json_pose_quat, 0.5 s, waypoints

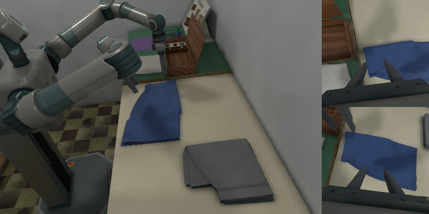R 496 54 141, 35 -8 -93, -15 -99 3, 64. L 673 179 142, 3 -6 -100, -14 -99 5, 64. Base. Camera 503 -943 810, 9 76 -64, 98 -19 -10
{"right": {"position": [0.496, 0.054, 0.141], "rotation": [0.028, 0.981, -0.069, 0.178], "gripper": 0.064}, "left": {"position": [0.673, 0.179, 0.142], "rotation": [0.026, 0.997, -0.068, 0.018], "gripper": 0.064}, "base": [0.000, 0.000, 0.000]}

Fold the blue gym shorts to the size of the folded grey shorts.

{"right": {"position": [0.578, 0.212, 0.094], "rotation": [0.046, 0.988, -0.062, 0.132], "gripper": 0.061}, "left": {"position": [0.711, 0.206, 0.094], "rotation": [0.043, 0.996, -0.071, -0.021], "gripper": 0.060}}
